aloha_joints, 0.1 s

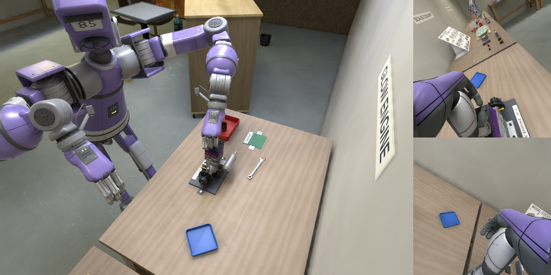R joints 122 80 -76 132 76 -82 53, 428 -273 263, 0 0 -100, 100 -1 0, 69, tips 15 5 125, 21 89 125, 4 89 126, -12 89 122. L joints 135 49 -117 111 106 -38 -12, 481 90 161, 0 1 -100, -41 91 1, 4, tips 18 -33 106, 18 -61 108, 7 -43 69, -10 -42 61. Torso joints 445. Base. Camera 876 -425 796, -46 58 -68, 79 61 -1
[2.361, 0.847, -2.051, 1.930, 1.856, -0.671, -0.216, 0.04, 0.018, -0.033, 0.106, 0.018, -0.061, 0.108, 0.007, -0.043, 0.069, -0.010, -0.042, 0.061, 2.126, 1.399, -1.328, 2.308, 1.328, -1.437, 0.921, 0.72, 0.015, 0.005, 0.125, 0.021, 0.089, 0.125, 0.004, 0.089, 0.126, -0.012, 0.089, 0.122, 0.445, 0.000, 0.000, 0.000]

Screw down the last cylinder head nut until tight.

[2.472, 0.834, -2.158, 2.055, 1.489, -0.625, 0.424, 0.05, 0.018, -0.032, 0.106, 0.018, -0.061, 0.108, 0.006, -0.044, 0.074, -0.010, -0.041, 0.065, 2.135, 1.398, -1.322, 2.308, 1.335, -1.445, 0.920, 0.72, 0.015, 0.005, 0.125, 0.021, 0.089, 0.125, 0.004, 0.089, 0.126, -0.012, 0.088, 0.122, 0.443, 0.000, 0.000, 0.000]
